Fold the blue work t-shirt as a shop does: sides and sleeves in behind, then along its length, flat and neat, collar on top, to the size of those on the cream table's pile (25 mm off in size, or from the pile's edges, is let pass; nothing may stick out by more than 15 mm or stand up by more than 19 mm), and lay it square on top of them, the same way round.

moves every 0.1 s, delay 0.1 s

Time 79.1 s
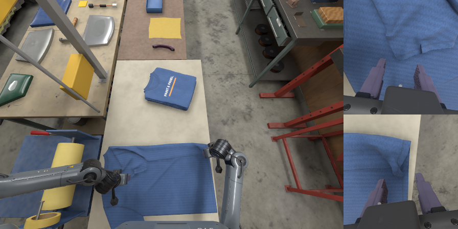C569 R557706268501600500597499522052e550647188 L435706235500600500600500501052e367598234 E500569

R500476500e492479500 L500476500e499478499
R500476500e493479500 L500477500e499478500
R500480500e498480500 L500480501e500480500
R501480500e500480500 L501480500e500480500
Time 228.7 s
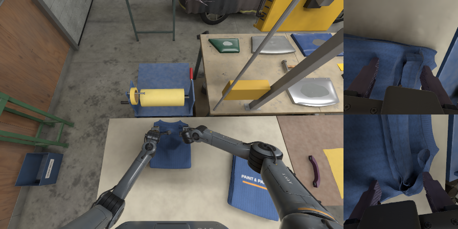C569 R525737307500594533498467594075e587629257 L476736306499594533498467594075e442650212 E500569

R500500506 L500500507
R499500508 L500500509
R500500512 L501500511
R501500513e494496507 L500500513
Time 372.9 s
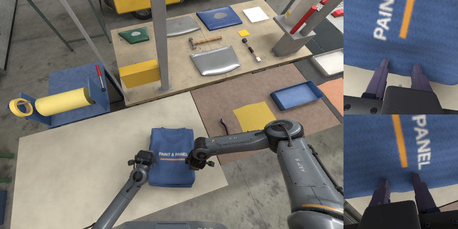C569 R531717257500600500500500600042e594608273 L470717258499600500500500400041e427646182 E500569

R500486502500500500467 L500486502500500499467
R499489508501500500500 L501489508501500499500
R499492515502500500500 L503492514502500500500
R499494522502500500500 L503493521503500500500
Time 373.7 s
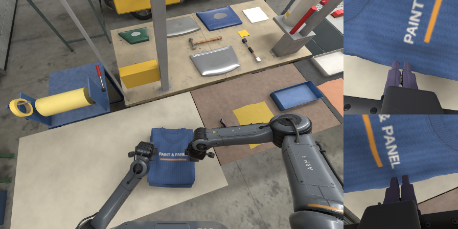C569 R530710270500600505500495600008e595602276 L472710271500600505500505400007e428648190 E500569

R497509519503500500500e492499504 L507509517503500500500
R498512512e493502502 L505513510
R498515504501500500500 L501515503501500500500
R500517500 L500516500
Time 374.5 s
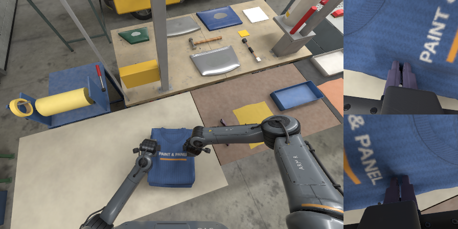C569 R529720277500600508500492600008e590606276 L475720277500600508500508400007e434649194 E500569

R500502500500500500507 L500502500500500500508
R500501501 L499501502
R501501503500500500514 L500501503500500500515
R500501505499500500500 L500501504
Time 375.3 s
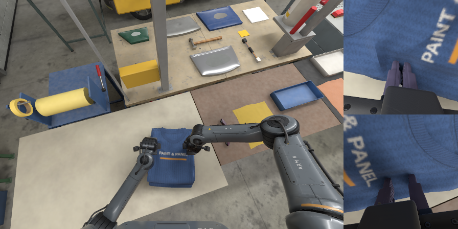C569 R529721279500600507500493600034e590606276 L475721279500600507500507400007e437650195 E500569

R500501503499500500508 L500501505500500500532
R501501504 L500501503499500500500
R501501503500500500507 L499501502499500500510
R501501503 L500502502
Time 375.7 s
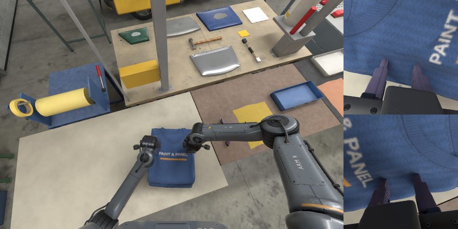C569 R529721281500600506500494600048e589606276 L475721281500600507500507400048e438650197 E500569

R501501503500500500508 L500501503499500500508
R500501504 L499501503
R501501503499500500507 L500502502500500500508
R501501504 L500501503
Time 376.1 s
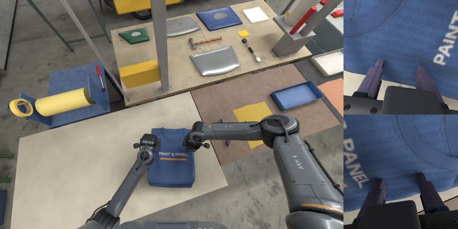C569 R529721283500600506500494600063e589606277 L475721283500600506500506400062e439650198 E500569

R501501503500500500508 L500501503499500500507
R500501504 L499501504
R501501503500500499507 L500502503500500501508
R500501504 L500501503
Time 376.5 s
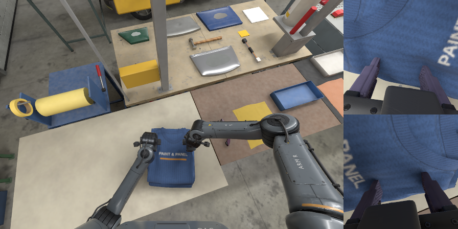C569 R529721285500600506500494600077e589605277 L475721284500600505500505400076e440650200 E500569

R500501503499500500507 L499501503499500500507
R501501504 L499501504
R501501504500500500508 L500501503500500500508
R500501504 L500501504
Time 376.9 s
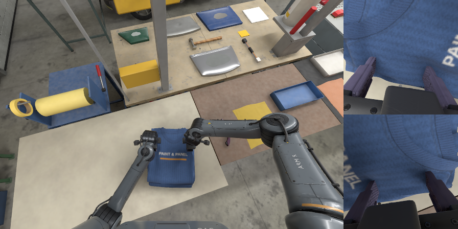C569 R529721286500600504500496600091e588605277 L475721286500600504500504400090e441650202 E500569

R500501503 L500502503
L500501502500500500497
hold
R501501501500500500497 L500501501501500500509
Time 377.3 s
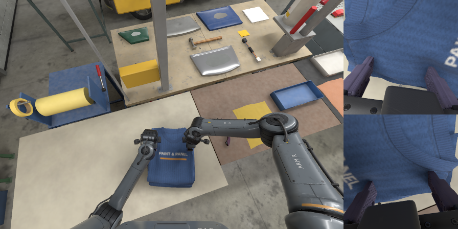C569 R529721287500600504500496600093e588605277 L475721287500600504500504400092e441650203 E500569

R500501501500500500509
R500501502501500500490
hold
R501500501501501500509
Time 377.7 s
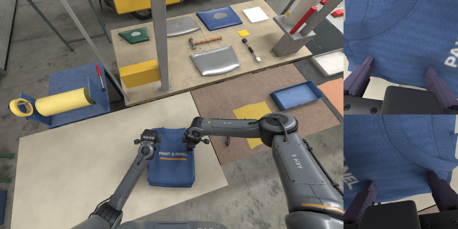C569 R529721287500600504499496600092e588605277 L475721287500600504500504400091e441650203 E500569

L499501501
hold
hold
hold
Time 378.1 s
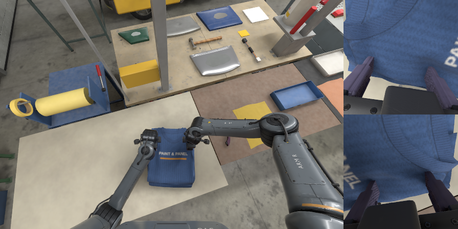C569 R529721287500600504500496600087e588605277 L475721287500600504501504400091e441650203 E500569

R500501500
hold
hold
R500498499 L500497501
R500493499499499500500 L500493500500500500500
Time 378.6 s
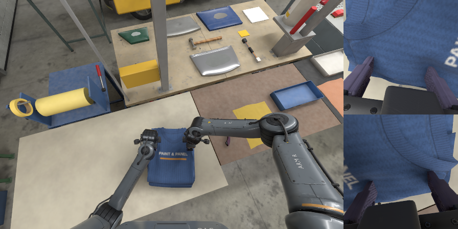C569 R529721288500600504500496600091e588605277 L475721287500600504501504400091e441650203 E500569

R500488500e501491505 L500489501
R500485501499500500500 L500485501499501500500
R500482501 L500482501
R500481501498500499460 L500481501498500500460
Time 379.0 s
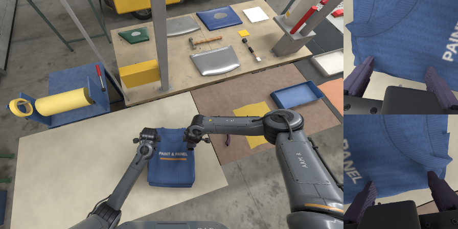C569 R529715288500600503500497600092e589602279 L475715288500600503500503400091e440650204 E500569

R500483502495500499460 L500482502495500500460
R499484504492500500460 L500483504492500500460
R500485506491500500460 L501485506491500500500
R500486507491500500460 L501487508491500500500
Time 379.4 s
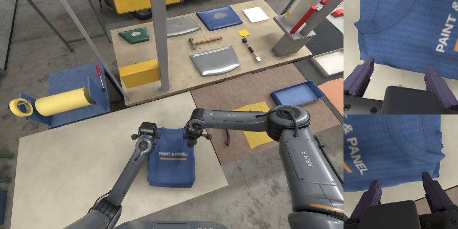C569 R529707289500600494500506600066e589598281 L475707289500600495500495400083e440650208 E500569

R499488508491500500460 L500489509491500500460
R500491509490500500460 L500491509490500500460
R500494508488500500467 L500493508489500500460
R500496507487500500500 L501495507487500500460
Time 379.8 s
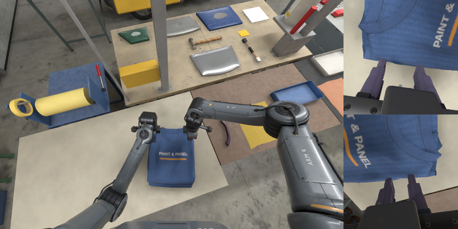C569 R529702292500598479500521598019e586595283 L475702292500598480500480402043e444650217 E500569

R500497505488500500500 L501497506487500500471
R500498504490500500500 L501497505489500500500
R500499503492500500500e481497504 L500498503492500500500e510494514
R500499502494500500500 L500500502495500500500e513496506
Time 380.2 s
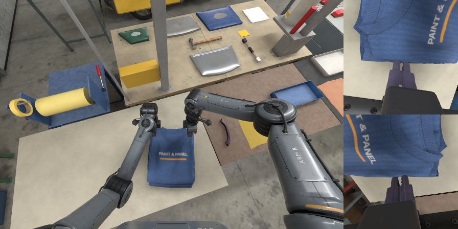C569 R529701294500593463500537593005e579595284 L475701295500593463500463407004e449647228 E500569

Le509498502
hold
hold
hold
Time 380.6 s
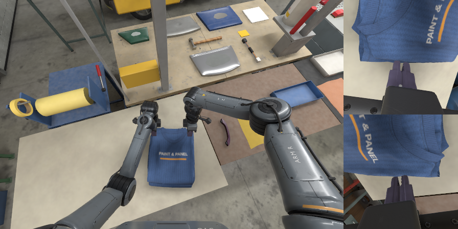C569 R529701295500591459500541591005e575594285 L475701295500592460500460408004e453646230 E500569

hold
B509500500
B524500500
L500499504500500500500 B539500501
L500498505 B549500501
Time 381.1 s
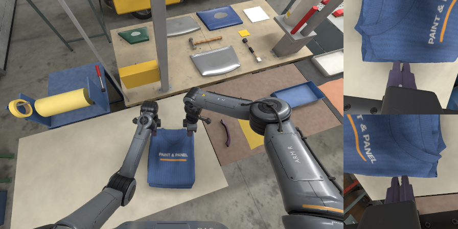C569 R529701294500591459500541591005e575594286 L475701294500592460500460408004e453646230 E500569

B551500501
B546500500
B535500500
R500501498 B519500500
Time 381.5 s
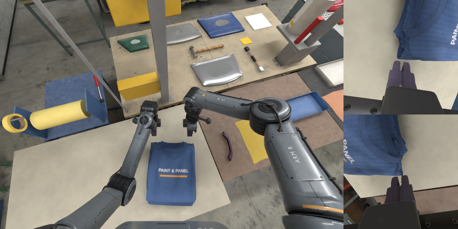C569 R529701295500592460500540592005e575595285 L475701296500592460500460408004e453646230 E500569

hold
hold
hold
hold
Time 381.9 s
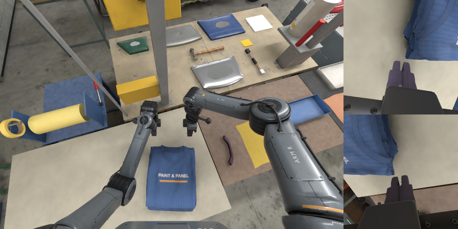C569 R529701295500591459500541591005e575594285 L475701295500591459500459409004e453646230 E500569

hold
hold
R500503500 L500503500
R500507500 L500507500
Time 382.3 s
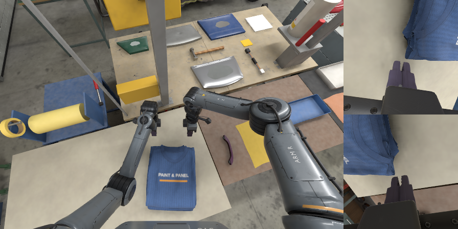C569 R529701295500591460500540591005e575594285 L475701295500592460500460408004e453646230 E500569

R500511499 L501511499
R500514499 L501514499
R501517499 L501517500
R501520498 L500519499
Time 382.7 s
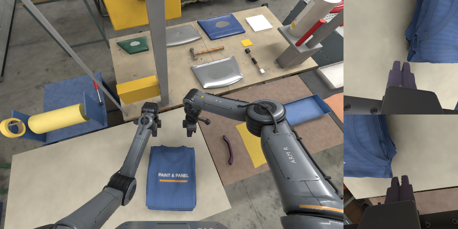C569 R529706295500591459500541591005e573597285 L476706295500591460500460409004e453646230 E500569

R500520498 L500520498
R500520497 L501520497
R500519497500501500500 L501519498
R501519496 L501519497500500501500
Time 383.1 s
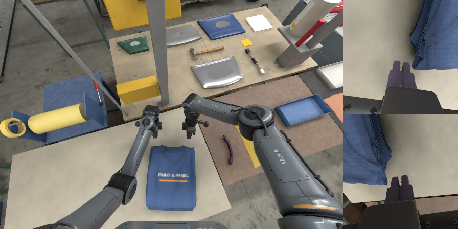C569 R529714294500591459500541591005e568603283 L476714294500591459500459409004e454646231 E500569

R501519496 L501519496
R500519495 L501518495500500500500
R500517494 L500517494
R500515493 L500515494
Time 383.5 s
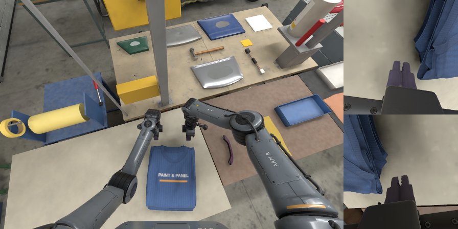C569 R529723292500591459500541591005e564608280 L476723293500591459500459409004e454645232 E500569

R500511495 L500511495
R500507497 L500507497
R500504499 L500504499
hold
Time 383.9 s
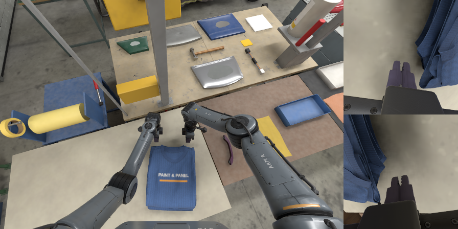C569 R529728290500591459500541591005e562611278 L476728290500591459500459409004e454645231 E500569

hold
hold
L500500499
R500500499 L500500498
R500500497 L500500497
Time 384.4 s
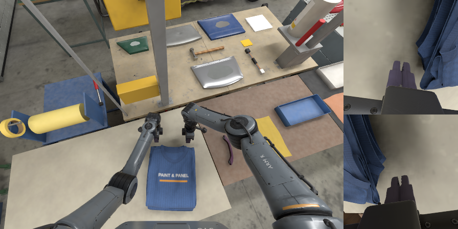C569 R529728290500591459500541591005e562612278 L476728290500591459500459409004e454645231 E500569

R500500496 L500500496
R500500496 L500500495
R500500496 L500500494
R500500496 L500500495
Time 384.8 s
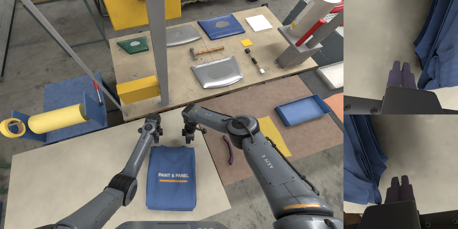C569 R529728288500591459500541591005e563612278 L476728289500591459500459409004e454646229 E500569

R500500495 L500500495
R500500495 L500500495
R500500496 L500500494
R500500496 L499500494
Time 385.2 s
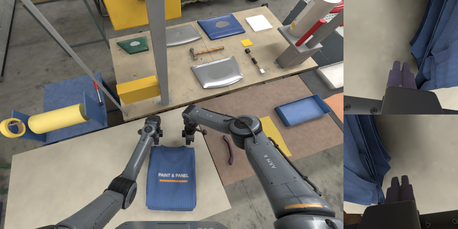C569 R529728286500591459500541591005e565612278 L476728286500591459500459409004e454647227 E500569

R500500496 L499500494
R500500495 L500500494
R500500496 L501500495
R500500497 L501500496
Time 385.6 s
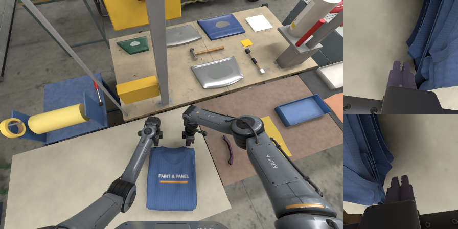C569 R529728284500591459500541591005e567612277 L476728284500591459500459409004e453647224 E500569

R500500498
L500501498
R500500499
hold
hold
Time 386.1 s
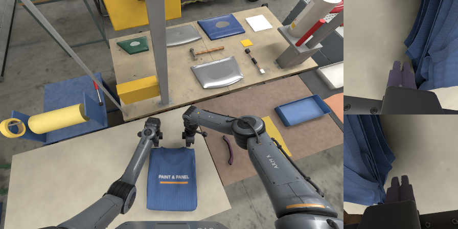C569 R529728284500591459500541591005e568612277 L476728283500591459500459409004e453648223 E500569

hold
hold
R500500498
hold
hold
L500500500
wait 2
L500500499
R500500499500499500500
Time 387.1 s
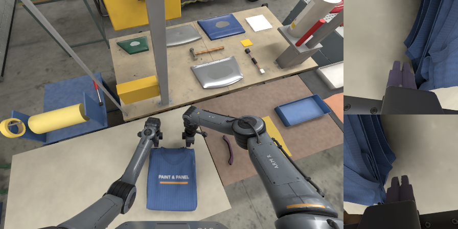C569 R529728283500591459500541591005e568612277 L476728283500591459500459409004e453648223 E500569

R500500498 L500500498
R500501498 L500500497
R500501498 L500501496
R500500497 L500501496500500499500
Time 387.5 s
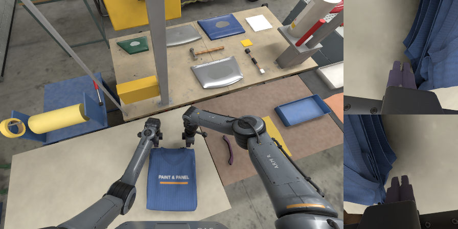C569 R529728283500591459500541591005e568612277 L476728282500591459500459409004e453648222 E500569

R500500497 L500501496
L500501496
R500501498
L500501498
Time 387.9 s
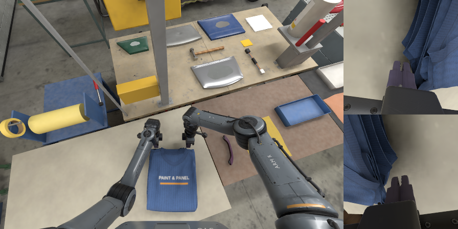C569 R529728282500591459500541591005e569612277 L476728281501591460500460409004e453648221 E500569

R500500499 L501500498
hold
hold
hold
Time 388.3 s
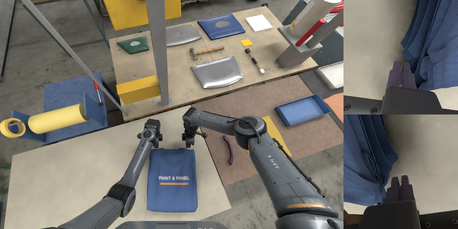C569 R529728282500591459500541591005e569612277 L476728281500591459500459409004e453648221 E500569

L500500500
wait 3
R500500501
hold
R500500500
hold
R500499501 L500499502
R500498504 L500498505501500500500
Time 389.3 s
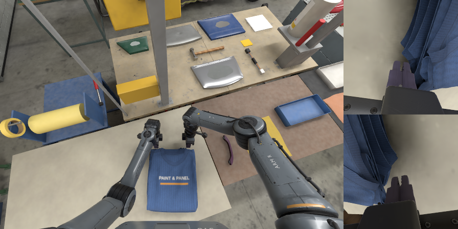C569 R529728282500591459500541591005e569612277 L476728281501591459500459409004e453648221 E500569

R501496508501500499500 L499497509
R501495511502500499500 L498495511502500501500
R501493511503500500500 L498493511503500501500
R502490507503500500500 L499491508503500500500
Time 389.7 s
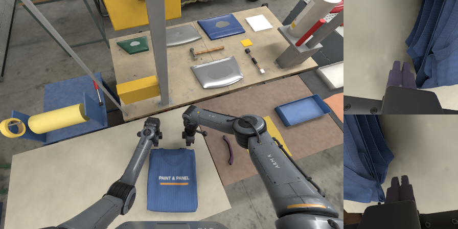C569 R529727285501592461500539592005e568611278 L476727284500592461500461408004e453648223 E500569

R503486504504501500500e517487506 L499487505504500500500
R503482502506501500500 L498483503505500500500
R503479501507500500500 L496479501506500500500
R503476500506499500500 L494476501507500500500
